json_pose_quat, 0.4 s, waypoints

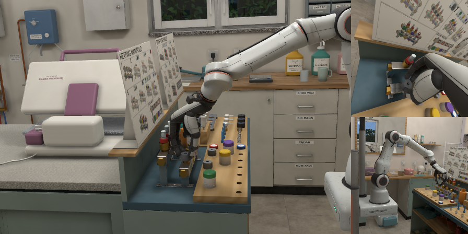R 661 37 971, 1 5 -100, 80 -59 -3, 28, tips 22 43 176, 34 91 177, 9 92 177, -14 57 93, -30 56 84. Base. Camera 450 1349 1435, 17 -95 -25, -98 -17 -5
{"arm": {"position": [0.661, 0.037, 0.971], "rotation": [0.022, -0.893, -0.450, -0.014], "gripper": 0.028, "thumb": [0.022, 0.043, 0.176], "index": [0.034, 0.091, 0.177], "middle": [0.009, 0.092, 0.177], "ring": [-0.014, 0.057, 0.093], "little": [-0.030, 0.056, 0.084]}, "base": [0.000, 0.000, 0.000]}

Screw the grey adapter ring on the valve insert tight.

{"arm": {"position": [0.661, 0.038, 0.971], "rotation": [0.018, -0.990, -0.137, -0.028], "gripper": 0.009, "thumb": [0.023, 0.067, 0.169], "index": [0.032, 0.079, 0.174], "middle": [0.008, 0.080, 0.173], "ring": [-0.014, 0.057, 0.088], "little": [-0.029, 0.057, 0.080]}}
